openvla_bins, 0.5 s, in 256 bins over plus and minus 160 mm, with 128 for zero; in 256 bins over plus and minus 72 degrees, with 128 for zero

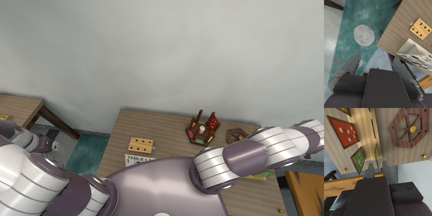R 630 284 802, 0 56 83, 14 -82 55, 26. L -480 202 604, 1 57 82, 98 -17 11, 94. Base. Camera 1019, 0 -56 -83

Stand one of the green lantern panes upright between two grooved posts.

128 139 144 128 128 127 71 128 128 128 128 128 128 255 128 128 128
